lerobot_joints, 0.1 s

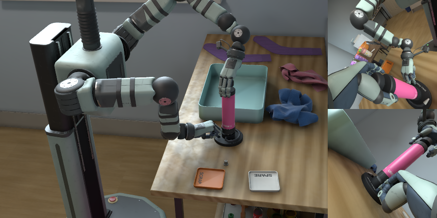R joints 96 -15 23 102 -30 78 -52, 471 105 18, 56 31 -77, 67 37 64, 0, tips 18 37 67, 14 40 105, 5 36 63, -8 34 56. L joints 135 24 26 88 -4 -58 -93, 501 127 220, 0 0 -100, 18 98 0, 60, tips 13 -3 104, 18 -75 105, 3 -75 105, -11 -75 102. Torso joints 670. Base. Camera 831 -1401 1158, -30 79 -54, 95 31 -7
{"right_j1.pos": 96.3, "right_j2.pos": -14.8, "right_j3.pos": 22.6, "right_j4.pos": 102.5, "right_j5.pos": -29.9, "right_j6.pos": 77.6, "right_j7.pos": -52.2, "right_grip.pos": 0, "right_thumb_x.pos": 17.5, "right_thumb_y.pos": 37.0, "right_thumb_z.pos": 67.4, "right_index_x.pos": 14.4, "right_index_y.pos": 40.2, "right_index_z.pos": 104.6, "right_middle_x.pos": 5.0, "right_middle_y.pos": 36.5, "right_middle_z.pos": 62.8, "right_ring_x.pos": -8.0, "right_ring_y.pos": 34.1, "right_ring_z.pos": 55.9, "left_j1.pos": 135.2, "left_j2.pos": 24.5, "left_j3.pos": 25.7, "left_j4.pos": 88.3, "left_j5.pos": -3.9, "left_j6.pos": -57.9, "left_j7.pos": -92.6, "left_grip.pos": 74, "left_thumb_x.pos": 12.7, "left_thumb_y.pos": -2.9, "left_thumb_z.pos": 104.4, "left_index_x.pos": 17.9, "left_index_y.pos": -75.1, "left_index_z.pos": 105.4, "left_middle_x.pos": 3.5, "left_middle_y.pos": -75.4, "left_middle_z.pos": 105.3, "left_ring_x.pos": -10.6, "left_ring_y.pos": -75.5, "left_ring_z.pos": 102.3, "t1.pos": 670.1, "forward.pos": 0.0, "left.pos": 0.0, "turn_left.pos": 0.0}

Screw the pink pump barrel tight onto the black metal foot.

{"right_j1.pos": 95.5, "right_j2.pos": -14.7, "right_j3.pos": 22.4, "right_j4.pos": 101.8, "right_j5.pos": -29.4, "right_j6.pos": 76.9, "right_j7.pos": -52.3, "right_grip.pos": 0, "right_thumb_x.pos": 17.6, "right_thumb_y.pos": 37.1, "right_thumb_z.pos": 67.2, "right_index_x.pos": 15.2, "right_index_y.pos": 32.9, "right_index_z.pos": 101.8, "right_middle_x.pos": 5.0, "right_middle_y.pos": 36.4, "right_middle_z.pos": 62.7, "right_ring_x.pos": -8.0, "right_ring_y.pos": 34.1, "right_ring_z.pos": 55.8, "left_j1.pos": 140.3, "left_j2.pos": 30.4, "left_j3.pos": 28.5, "left_j4.pos": 99.9, "left_j5.pos": 6.1, "left_j6.pos": -38.0, "left_j7.pos": -77.8, "left_grip.pos": 74, "left_thumb_x.pos": 12.8, "left_thumb_y.pos": -2.7, "left_thumb_z.pos": 104.4, "left_index_x.pos": 17.9, "left_index_y.pos": -74.6, "left_index_z.pos": 105.4, "left_middle_x.pos": 3.5, "left_middle_y.pos": -75.5, "left_middle_z.pos": 105.2, "left_ring_x.pos": -10.5, "left_ring_y.pos": -75.2, "left_ring_z.pos": 102.3, "t1.pos": 670.1, "forward.pos": 0.1, "left.pos": 0.0, "turn_left.pos": 0.0}
